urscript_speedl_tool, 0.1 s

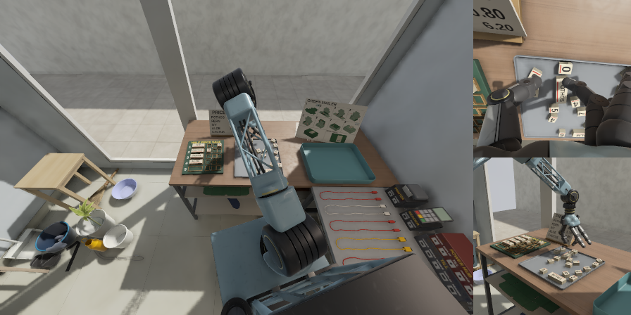R 79 831 877, 3 100 0, 100 -3 3, 39, tips 0 -32 175, 30 125 157, 0 30 178, -30 123 159. Camera 907, 0 78 62, 100 0 0

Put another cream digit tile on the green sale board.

speedl(in_tool([0.032, 0.083, 0.040, 0.01, -0.02, 0.04]), a=5)
rq_move(189)
set_thumb([0.000, 0.000, 0.000])
set_index([0.000, 0.000, 0.000])
set_middle([0.000, 0.000, 0.000])
set_ring([0.000, 0.000, 0.000])
